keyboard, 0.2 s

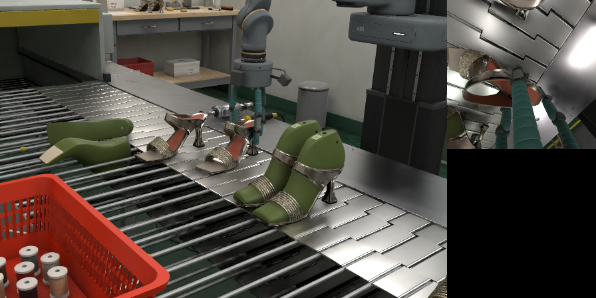R 82 428 1313, 0 100 0, -32 0 95, 71. Camera 485, 1 34 94, 100 -3 0

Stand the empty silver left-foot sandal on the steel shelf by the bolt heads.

> r2 x10
